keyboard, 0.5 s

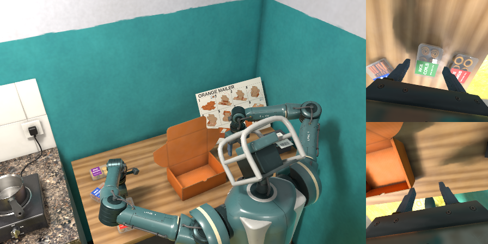R 218 1091 1274, 1 100 0, 88 -1 48, 59. L -313 1196 1075, 0 100 0, 35 0 -94, 83. Base. Camera 1252, -2 58 81, 100 3 0

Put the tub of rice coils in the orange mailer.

L> f30 s1 x6
